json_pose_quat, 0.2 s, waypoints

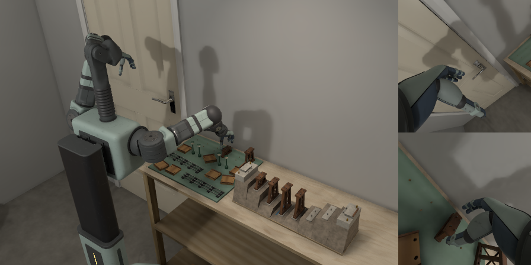R 653 -158 922, 1 0 -100, 100 -6 1, 70, tips 12 -2 104, 21 81 106, 5 80 105, -8 34 55. L 482 327 1309, 0 0 -100, -100 0 0, 81, tips 13 10 103, 18 -89 104, 3 -89 105, -11 -90 102. Base. Camera -822 -1152 2092, 67 53 -52, 59 -80 -6
{"right": {"position": [0.653, -0.158, 0.922], "rotation": [0.002, 0.729, 0.684, 0.002], "gripper": 0.070, "thumb": [0.012, -0.002, 0.104], "index": [0.021, 0.081, 0.106], "middle": [0.005, 0.080, 0.105], "ring": [-0.008, 0.034, 0.055]}, "left": {"position": [0.482, 0.327, 1.309], "rotation": [0.000, 0.707, -0.707, 0.000], "gripper": 0.081, "thumb": [0.013, 0.010, 0.103], "index": [0.018, -0.089, 0.104], "middle": [0.003, -0.089, 0.105], "ring": [-0.011, -0.090, 0.102]}, "base": [0.000, 0.000, 0.000]}

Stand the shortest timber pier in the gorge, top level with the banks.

{"right": {"position": [0.653, -0.159, 0.922], "middle": [0.005, 0.081, 0.105]}}
